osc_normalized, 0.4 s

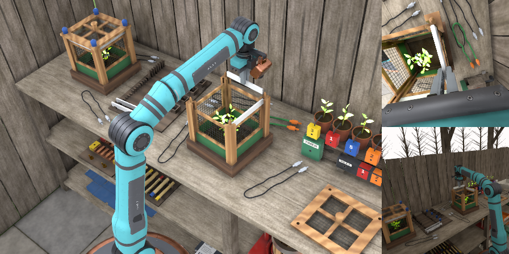R 701 -83 1137, 0 0 -100, 100 -6 0, 7. Base. Camera -481 -971 2298, 51 52 -69, 66 -75 -9

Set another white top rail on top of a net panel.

[0.002, 0.001, -0.047, 0.000, 0.000, 0.000, 1.00, 0.000, 0.000, 0.000]
